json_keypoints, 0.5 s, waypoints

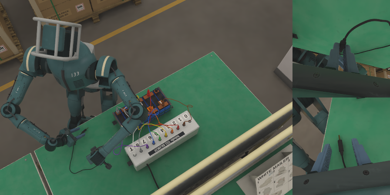R 323 62 42, -67 46 -58, 57 82 0, 44. L 444 217 107, -35 -31 -88, 71 -70 -4, 10. Base. Camera 813 646 1617, -45 -13 -88, -20 98 -4
{"right": {"points": [404.1, 6.8, 111.8, 305.1, 35.2, 42.4, 341.6, 88.4, 42.1]}, "left": {"points": [486.3, 254.5, 213.2, 454.7, 206.6, 106.7, 433.2, 227.7, 107.8]}, "base": [0.0, 0.0, 0.000]}

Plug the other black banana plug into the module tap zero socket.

{"right": {"points": [389.3, 12.5, 85.2, 295.6, 47.5, 15.0, 321.1, 85.7, 15.0]}, "left": {"points": [486.3, 254.4, 213.1, 451.2, 210.0, 106.8, 436.7, 224.3, 107.6]}, "base": [-0.1, 0.2, 0.000]}
